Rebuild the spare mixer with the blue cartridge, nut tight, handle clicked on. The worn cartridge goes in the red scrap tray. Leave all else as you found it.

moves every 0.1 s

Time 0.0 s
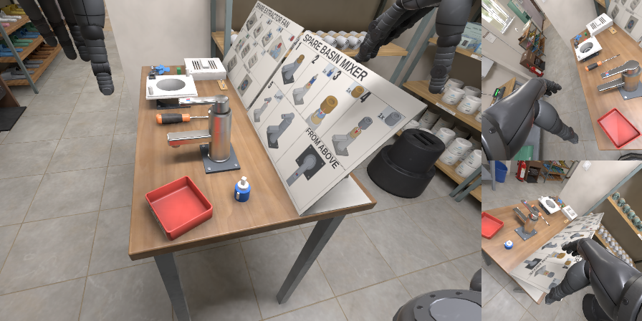C542 R557527336500600500448500585096t515488623i521606624m504606625r487607622l472604602e621530285 L454532326500600500552500415096t515512623i521394624m504394625r487393622l472396602e414508251 E469535

R499500499 L499501499
E510502
E534508
L499500499 E567517
E598524
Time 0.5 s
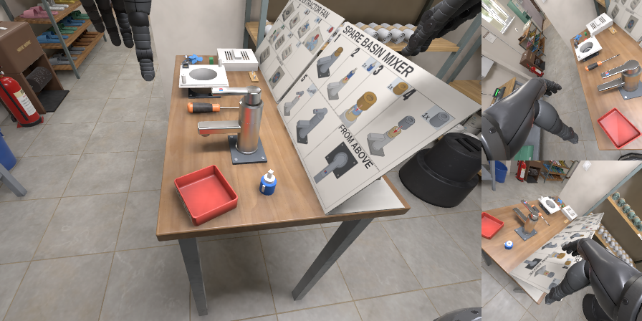C546 R575526325500600500463500593096t515488623i521606624m504606625r487607622l472604602e628529263 L471531333500600500537500407096t515512623i521394624m504394625r487393622l472396602e419507266 E479537

E618529
E621530
E606526
E576519
hold
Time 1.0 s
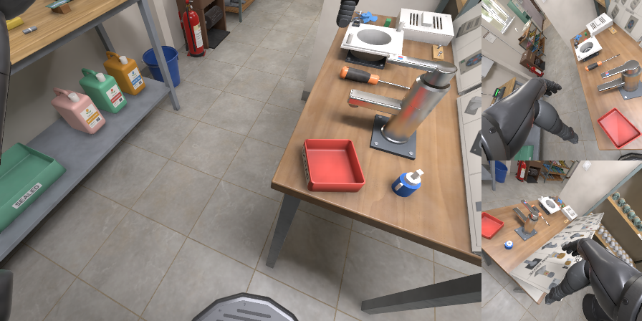C554 R614523272500600500518500598096t515488623i521606624m504606625r487607622l472604602e627526192 L531528334500600500482500402096t515512623i521394624m504394625r487393622l472396602e451504305 E511545

hold
hold
hold
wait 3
R499499499 L499499499
R498493498e499493497 L499493498e503503503
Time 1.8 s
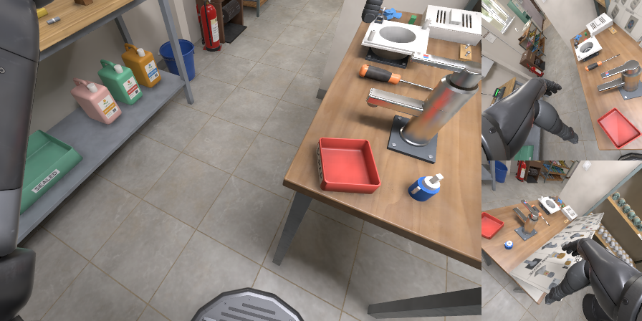C555 R616523268500600500521500598096t515488623i521606624m504606625r487607622l472604602e626526187 L535528333500600500479500402096t515512623i521394624m504394625r487393622l472396602e454504306 E513546

R498485498e498483495 L498484498501500500500e506501504
R498479498501500499500e497475493 L498478498e506496502
R498475498e496470492 L498475498e507493500
R499474499e495468493 L499475500e507490498
R499478501e497472495 L499479501e505489498
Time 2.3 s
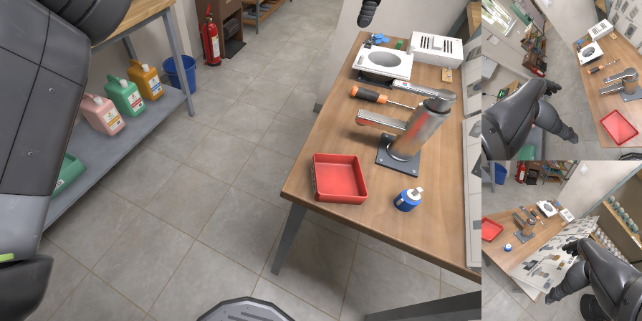C552 R617523273501600501521499598096t515488623i521606624m504606625r487607622l472604602e625523190 L536527338500600501478501402096t515512623i521394624m504394625r487393622l472396602e459513313 E513546

R499480501e498474495 L499481501e504488498
R499479501e498473495 L499479501e504487497
R499480501e498474496 L499481500e504487498
R499479501e498474497 L499481501e504488498
R499480501e498475497 L499482502e505489498
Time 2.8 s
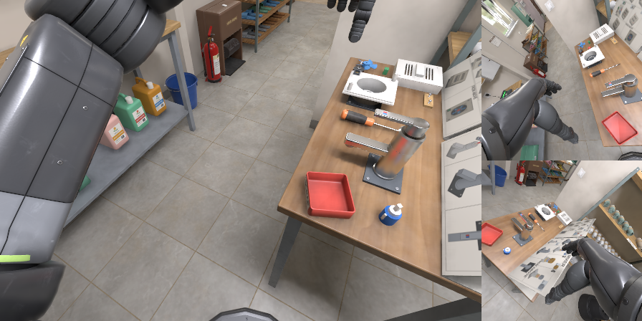C549 R619525279501600500522499598096t515488623i521606624m504606625r487607622l472604602e625522193 L538529344500600501478501402096t515512623i521394624m504394625r487393622l472396602e463519318 E513546

R499482502e499477498 L499483501e506491498
R499485502e500480499 L499485501e506493499
R499489501499500501500e502484499 L499490502499500500500e506497501
R499496501 Le506503501
R499500501500500500500
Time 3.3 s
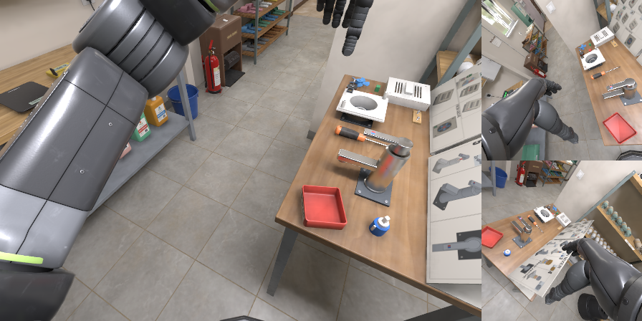C547 R620528283500600500522500598096t515488623i521606624m504606625r487607622l472604602e626523196 L539532348500600500478500402096t515512623i521394624m504394625r487393622l472396602e467527321 E513546

hold
hold
hold
B500500499
B502499493
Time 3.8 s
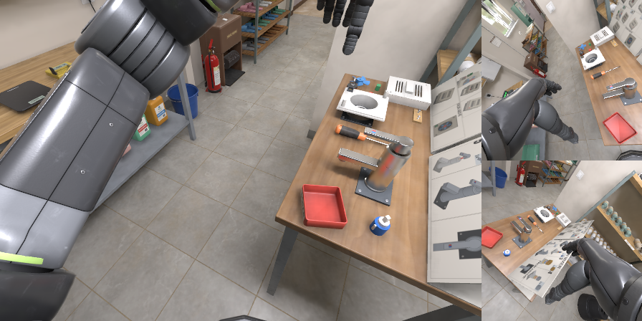C547 R619527283500600500522500598096t515488623i521606624m504606625r487607622l472604602e626523196 L538532348500600500478500402096t515512623i521394624m504394625r487393622l472396602e467527321 E513546

B505497480
B509494466
B513491453
B515489443
B517488436
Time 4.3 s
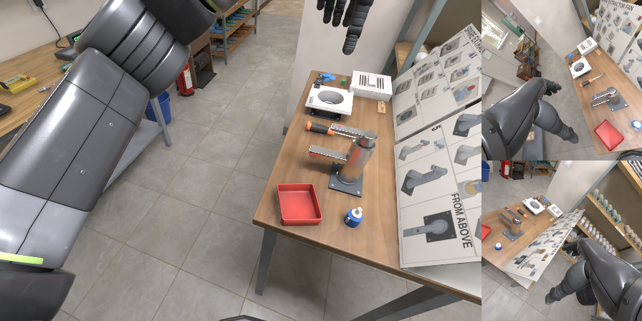C547 R619527283500600500522500598096t515488623i521606624m504606625r487607622l472604602e626523195 L538532348500600500478500402096t515512623i521394624m504394625r487393622l472396602e467527320 E513546

B518487430
L499501500 B518487427
L499501500 B518487428
B518488433
B516489440
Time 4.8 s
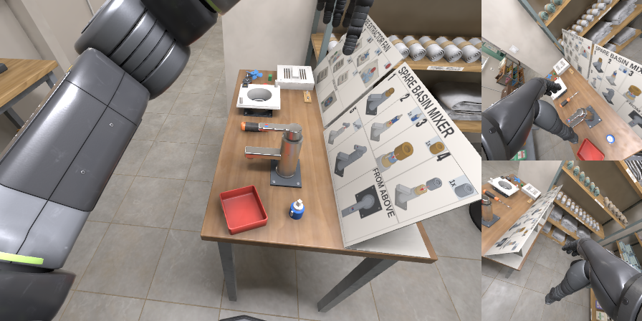C547 R619527283500600500522500598096t515488623i521606624m504606625r487607622l472604602e626523196 L539532348500600500478500402096t515512623i521394624m504394625r487393622l472396602e467527321 E513546

B513491450
B510493461
B506495474
B503498488
hold
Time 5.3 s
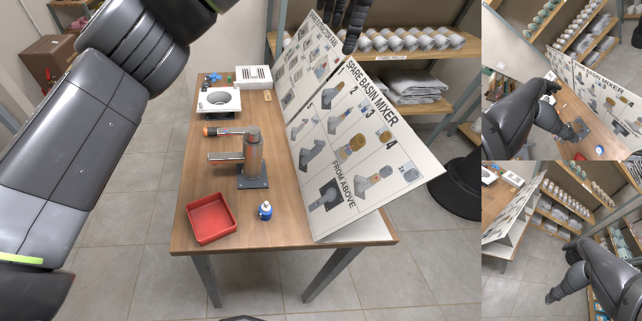C547 R619527283500600500522500598096t515488623i521606624m504606625r487607622l472604602e625523196 L538532348499600500478500402096t515512623i521394624m504394625r487393622l472396602e467527321 E513546

hold
hold
R500501500
hold
hold
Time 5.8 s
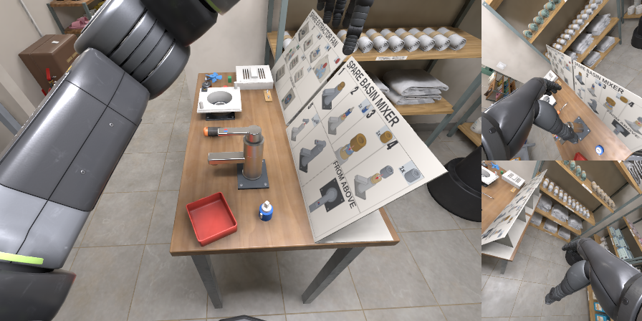C547 R620527283500600500522500598096t515488623i521606624m504606625r487607622l472604602e626523196 L538532348500600500478500402096t515512623i521394624m504394625r487393622l472396602e467527321 E513546

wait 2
Ri501500500r500495501
Rm501500500r500472499l501485506
Ri502500500m502500500r501440477l505454502
Rr502441452l507436478
Rr504465447l506452454
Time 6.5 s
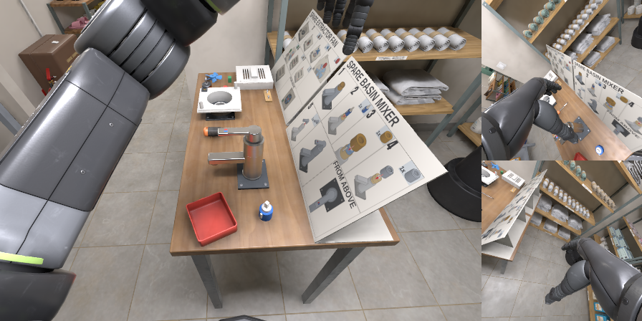C547 R620527283500600500522500598096t515488623i523605624m506606625r488549601l475559604e626523196 L538532348500600500478500402096t515512623i521394624m504394625r487393622l472396602e467527321 E513546

Rr502491466
Rr500500488l501499479
Rr500500497l500502494
Rl500501497
Li501500500r500505501
Rl501500498 Lm501500500r500528499l501515506
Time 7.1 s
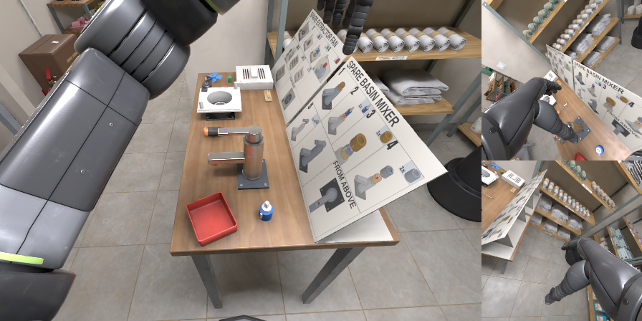C547 R620527283500600500522500598096t515488623i523606624m506606625r490540566l478539561e626523196 L538532348500600500478500402096t515512623i521394624m504394625r487394622l472396602e467527321 E513546

Li502500500m502500500r501560478l505546502
Lr502559452l507564478
Lr503536447l506548454
Lr502509466l503521458
Ll500500478
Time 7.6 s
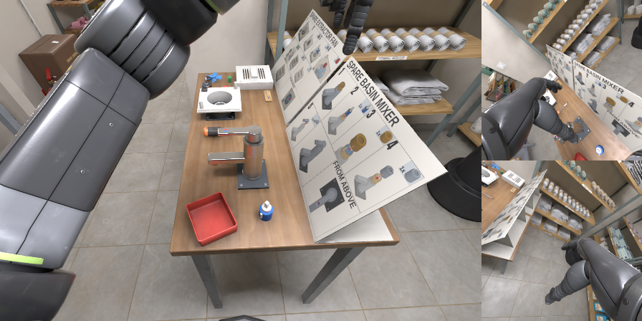C547 R620527283500600500522500598096t515488623i523606624m506606625r490540566l479539560e626523196 L538532348500600500478500402096t515512623i523394624m506394625r490460570l478463567e467527321 E513546

Lr500499497l501500495
Lr500500498l501500498
R499502500 Lr500500499l501500498
R500505500500500502500
R501508500501501503500
